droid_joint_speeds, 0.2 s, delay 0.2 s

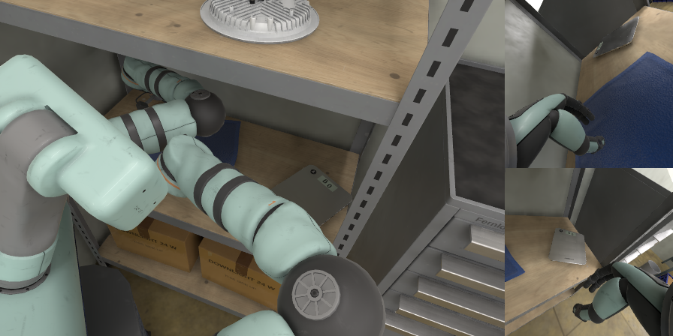R joints 145 32 -88 113 -123 97 -72, 465 97 197, -13 27 -95, 92 -33 -22, 31, tips 13 20 104, 18 62 105, 3 64 105. L joints 119 25 114 113 -13 -126 -82, 496 500 91, 1 5 -100, -97 24 0, 30, tips 13 -19 104, 18 -61 105, 4 -63 105. Torso joints 27. Camera 325 -264 752, 32 59 -74, 91 -42 6

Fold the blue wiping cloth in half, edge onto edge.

[-0.19, -0.11, 0.11, -0.18, 0.03, 0.00, 0.45, 0.70, -0.006, -0.030, 0.011, 0.000, 0.013, 0.005, 0.000, 0.008, 0.001, -0.19, 0.11, -0.08, -0.92, -0.02, 0.32, 0.26, 0.71, -0.002, 0.021, 0.007, 0.000, -0.010, 0.005, 0.000, -0.001, 0.005, 0.000]
